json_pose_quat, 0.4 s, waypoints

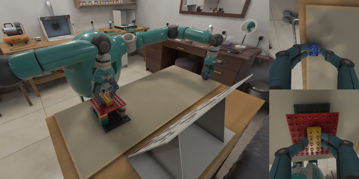R 414 -131 959, 1 -5 -100, -4 -100 5, 25, tips 0 -20 144, 12 22 146, -12 21 146. L 531 545 883, 1 3 -100, -1 -100 -3, 29, tips 0 24 145, 12 -21 147, -12 -23 146. Base. Camera 886 -331 1334, -66 50 -56, 62 79 -2
{"right": {"position": [0.414, -0.131, 0.959], "rotation": [0.027, 0.999, -0.020, 0.004], "gripper": 0.025, "thumb": [0.000, -0.020, 0.144], "index": [0.012, 0.022, 0.146], "middle": [-0.012, 0.021, 0.146]}, "left": {"position": [0.531, 0.545, 0.883], "rotation": [0.016, -1.000, 0.004, -0.004], "gripper": 0.029, "thumb": [0.000, 0.024, 0.145], "index": [0.012, -0.021, 0.147], "middle": [-0.012, -0.023, 0.146]}, "base": [0.000, 0.000, 0.000]}

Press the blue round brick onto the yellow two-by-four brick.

{"right": {"position": [0.414, -0.133, 0.946], "rotation": [0.028, 0.999, -0.020, 0.003], "gripper": 0.010, "thumb": [0.000, 0.006, 0.132], "index": [0.012, 0.000, 0.138], "middle": [-0.012, -0.002, 0.137]}, "left": {"position": [0.531, 0.545, 0.904], "gripper": 0.026, "index": [0.012, -0.021, 0.146], "middle": [-0.012, -0.016, 0.146]}}
